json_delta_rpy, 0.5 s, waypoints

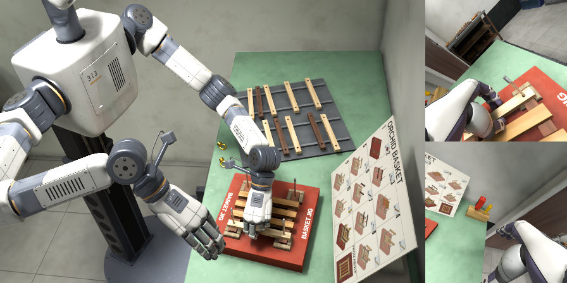R 600 -301 428, 0 0 -100, 100 0 0, 96, tips 15 -12 123, 21 106 124, 4 106 125, -13 107 122, -28 104 102. L 583 -37 81, 2 0 -100, -18 98 -1, 23, tips 15 -27 124, 24 -65 125, 6 -65 125, -10 -43 56, -22 -41 51. Base. Camera 968 -679 1198, -43 57 -70, 86 49 -12

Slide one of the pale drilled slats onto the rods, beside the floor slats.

{"right": {"position": {"x": 0.0, "y": -0.1, "z": 0.0}}, "left": {"position": {"x": -2.2, "y": 6.2, "z": 34.6}, "rotation": {"roll": -0.2, "pitch": 0.1, "yaw": -1.8}, "grip": 0.25, "thumb": {"thumb_x": 0.0, "thumb_y": -0.3, "thumb_z": 0.1}, "index": {"index_x": 0.0, "index_y": -1.7, "index_z": -0.1}, "middle": {"middle_x": 0.0, "middle_y": -1.9, "middle_z": -0.1}, "ring": {"ring_x": 0.0, "ring_y": 1.5, "ring_z": 3.0}, "little": {"little_x": 0.0, "little_y": 1.0, "little_z": 2.0}}, "base": {"forward": 0.0, "left": 0.1, "turn_left": 0.0}}
